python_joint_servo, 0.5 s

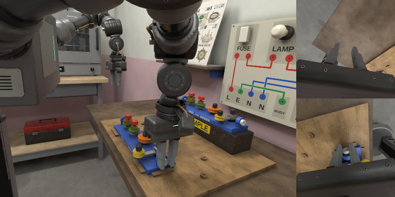R joints 109 49 -120 122 -71 2 60, 438 -335 53, 0 -1 -100, -98 -18 0, 18. L joints 126 42 -124 137 -66 12 -141, 390 284 135, 0 0 -100, 63 -77 0, 33. Torso joints 718. Camera 271 -692 316, 29 92 -26, 96 -29 5
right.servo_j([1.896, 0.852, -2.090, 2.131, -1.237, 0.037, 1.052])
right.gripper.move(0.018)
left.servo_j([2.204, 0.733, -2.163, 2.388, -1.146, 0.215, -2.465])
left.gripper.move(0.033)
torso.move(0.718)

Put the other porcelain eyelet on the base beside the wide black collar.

right.servo_j([1.893, 0.835, -2.082, 2.141, -1.237, 0.037, 1.079])
right.gripper.move(0.000)
left.servo_j([2.204, 0.736, -2.164, 2.388, -1.146, 0.215, -2.468])
